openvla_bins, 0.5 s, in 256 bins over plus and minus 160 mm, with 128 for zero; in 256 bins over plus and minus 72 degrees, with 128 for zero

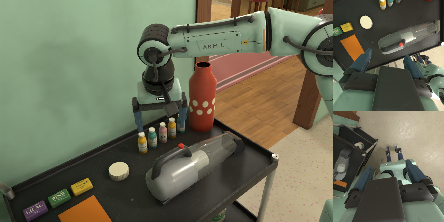R 587 -177 722, 3 83 55, 99 4 -12, 94. L -14 30 695, 3 70 71, 99 -11 7, 94. Camera 1516, -4 -83 -55

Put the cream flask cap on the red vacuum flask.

128 128 128 128 128 128 255 68 174 185 137 117 123 255
